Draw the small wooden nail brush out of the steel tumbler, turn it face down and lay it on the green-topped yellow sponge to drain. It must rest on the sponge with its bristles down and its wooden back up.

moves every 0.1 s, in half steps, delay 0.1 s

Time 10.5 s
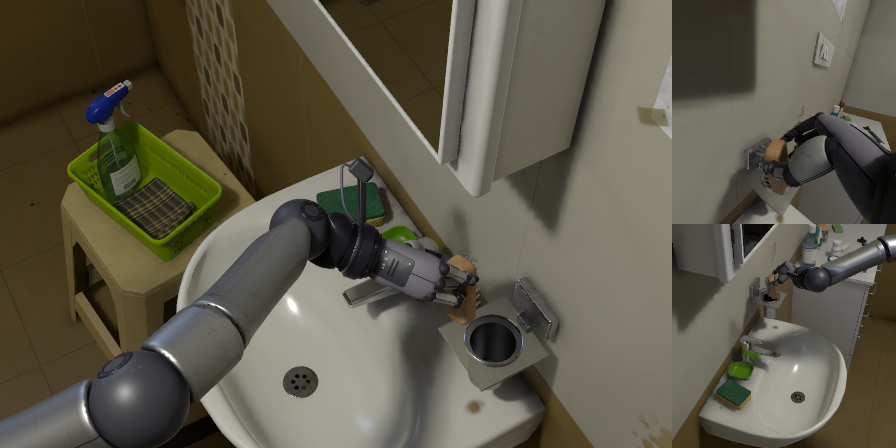C554 R526763426563568537571469436017t513520604i512561605m505537554r490552598e448720362

R436522565446440480500
R440526566446440480500
R442530567446440480500e492492515
R447532568448440480500e493496519
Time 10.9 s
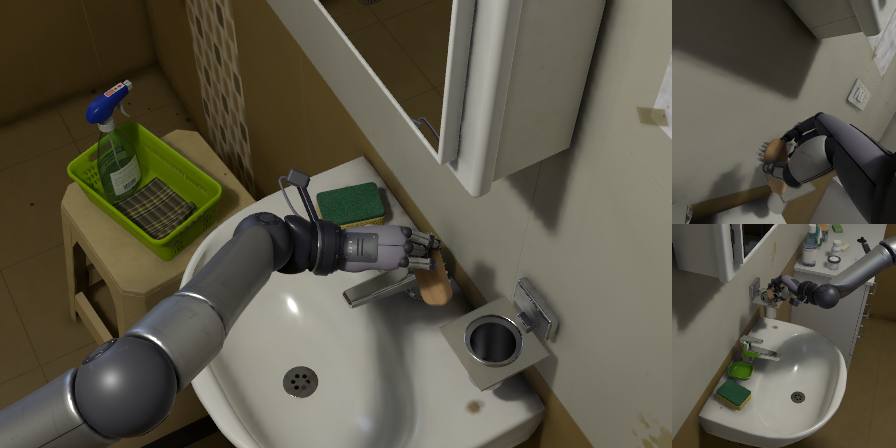C554 R516767437558573536581446478017t513520604i512561605m505537554r490552598e445717364

R449536569448440480500e494500523
R451540568446440480500e492500529
R454542570446440480500e491502534
R454542570446442480500e490504536
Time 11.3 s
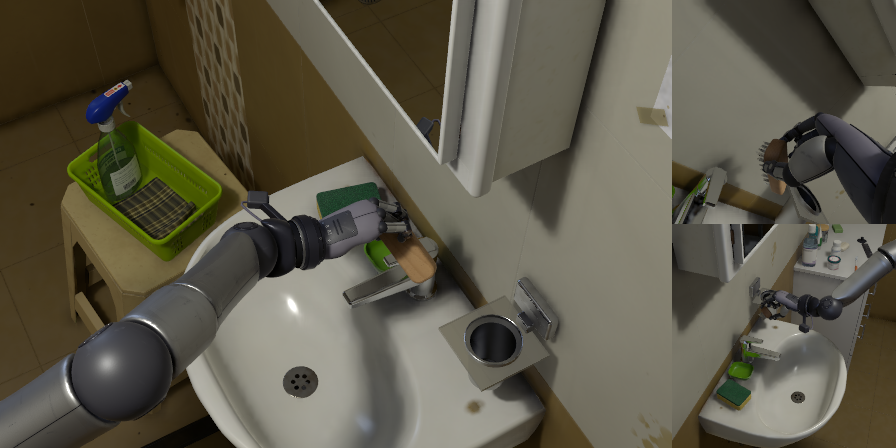C554 R507775451555578531571437532017t513520604i512561605m505537554r490552598e444717368

R456540569448442480500
R456540569446440480500
R456542571446440480500
R456542571446440480500
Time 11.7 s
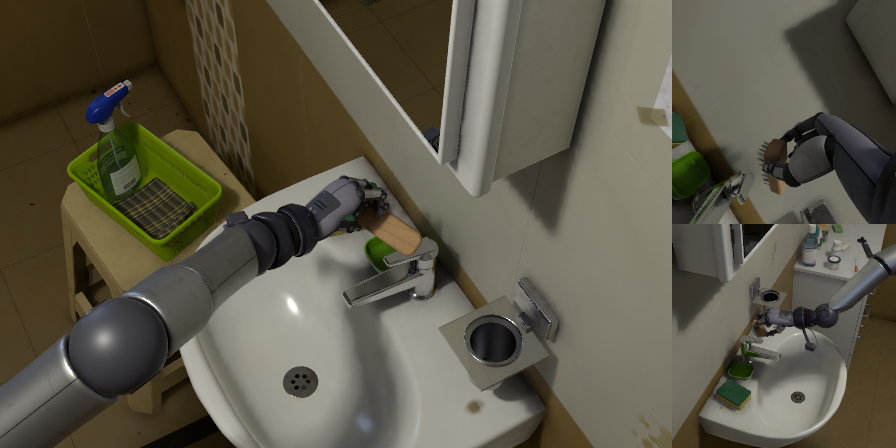C554 R501782461554580526549445568017t513520604i513561605m505537554r490552598e442718376

R459544573446440480500
R463544571447440482500
R465546573447440482500
R468548574448442480500
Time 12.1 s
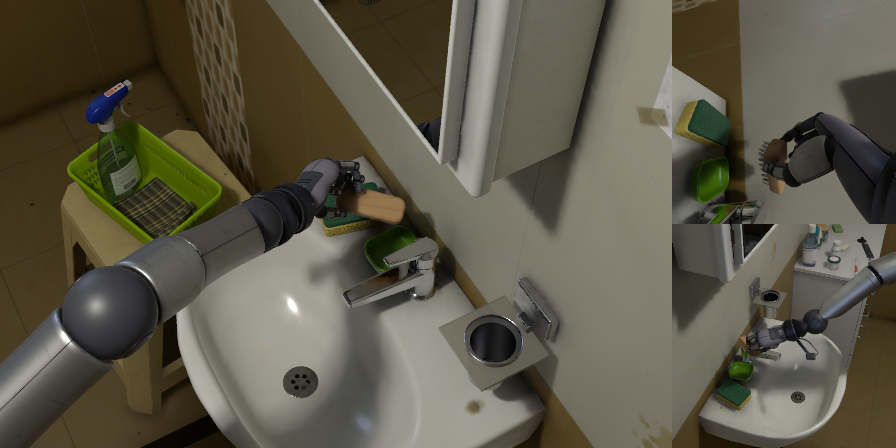C554 R494791475555581518510472595017t513520604i513561605m505537554r490552598e438722387

R470550575448442480500
R471556579456450484500
R475562578465462487500
R478560561481476493500
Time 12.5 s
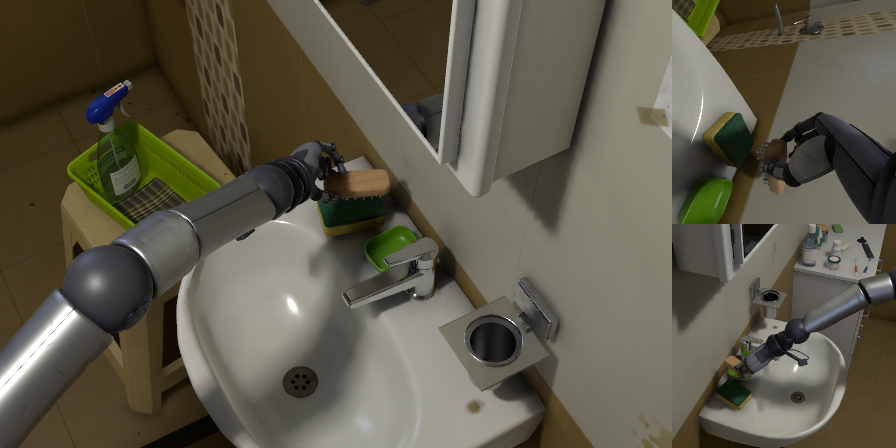C554 R490800487558580514483496598017t513520604i513561605m505537554r490552598e434735401

R486550537
R494530514
hold
hold
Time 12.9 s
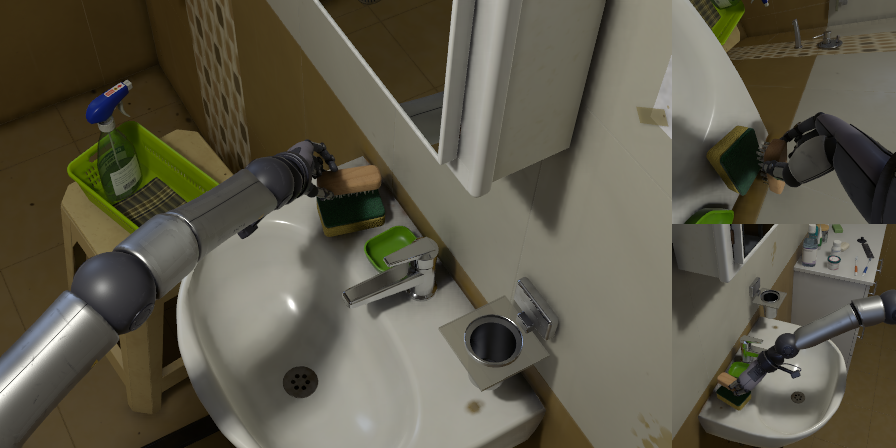C554 R489807491558580514478499597017t513520604i513561605m505537554r490552598e433744405

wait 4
R499496498
hold
R499498498
hold
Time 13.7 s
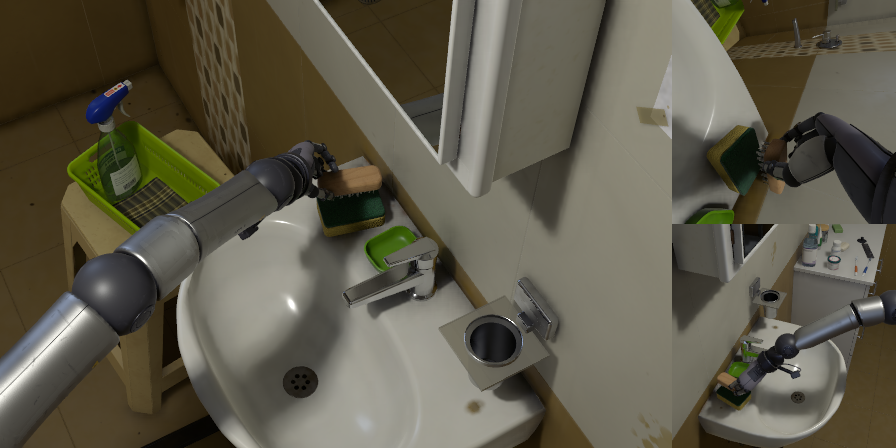C554 R489807491558580514478499597017t513520604i513561605m505537554r490552598e433744405

hold
R499508498499502498500
R499518496499502496500
R499528496
R499528496499500496500
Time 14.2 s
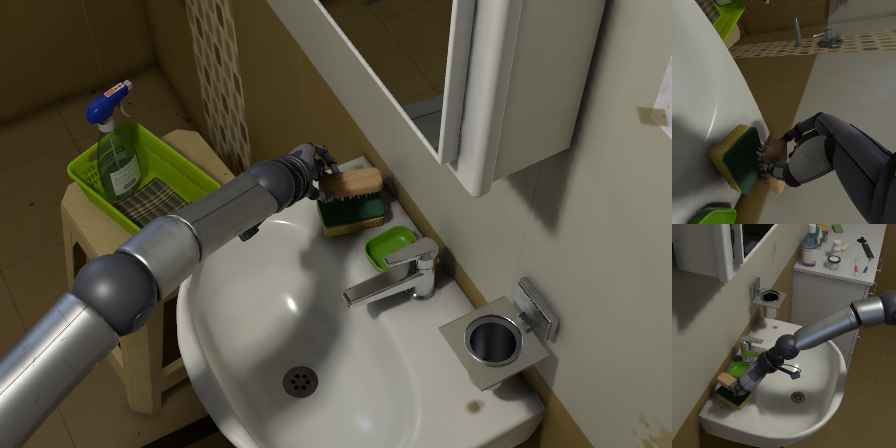C554 R489809491559579513479500598017t513520604i513561605m505537554r490552598e433746405

R499524496
R498518499
R498510499
hold
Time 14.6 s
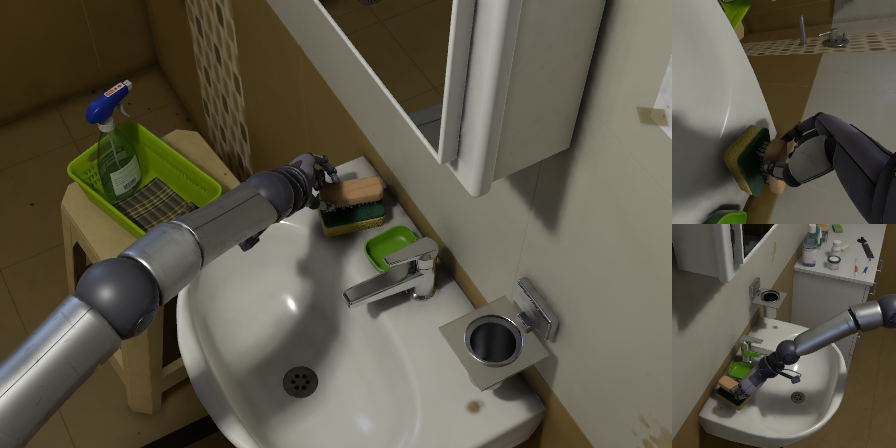C554 R489813491560579513479500598017t513520604i513561605m505537554r490552598e433748405

hold
hold
Rt504533487i506465485r500503502
Rt501512497i502487497r500501501
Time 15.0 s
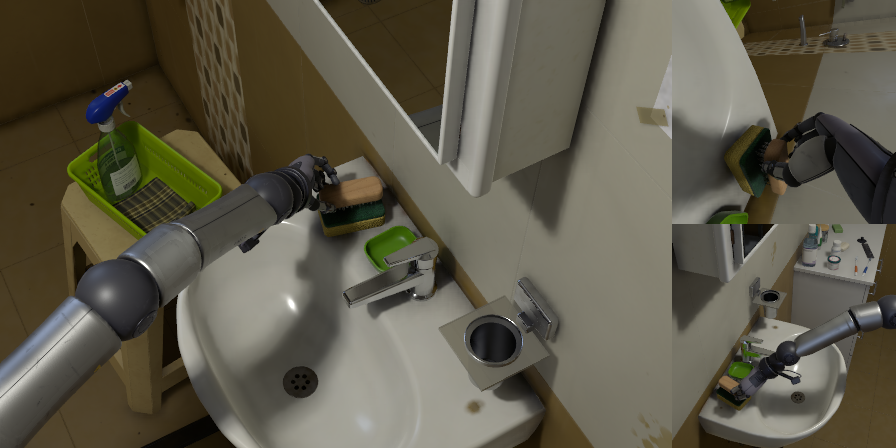C554 R489814491560579513479500598017t513520604i512561605m505537554r490552598e433748405

Rt500499500i500501500r500499500
Rt500498500i501503500r500498499
Rt500497500i500503500r500499499
Rt500497500i500504500
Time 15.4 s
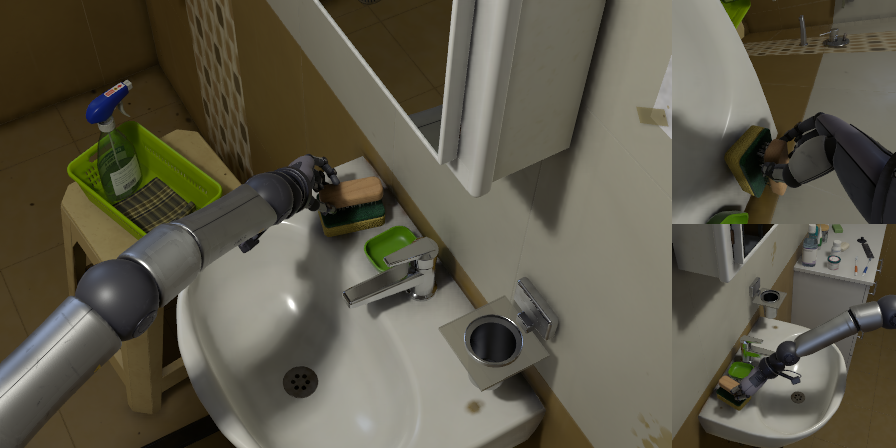C554 R489814490560579513479500598021t513517604i512564605m505537554r490552599e433748405

Rt500487500i500511500m500500504r501484481
Rt500490500i500508500m500500505r501480467
Rt500493500i500504500m500500505r502485465
Rm500500504r501495480
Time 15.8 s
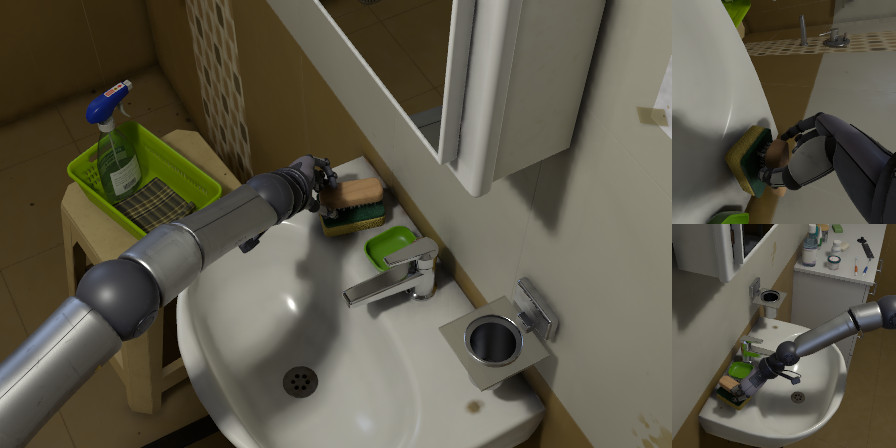C554 R489814491560579513479500598035t513507604i512573605m505537559r492533569e433748405

Rm500500503r500499491
Rt500501500r500501494
Re508502493
Rm500500501r500501496
